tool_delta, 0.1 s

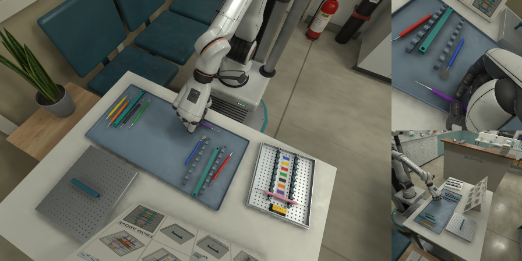R 37 674 391, 9 99 13, -52 16 -84, 0, tips 24 53 154, 26 79 157, 9 62 99, -14 57 89, -30 56 80. Base. Camera 682, 4 88 47, 100 -4 0

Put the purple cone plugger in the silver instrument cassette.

R511500478498499500501t501507497i501493497m500500496r500500496l501501497 B500500500
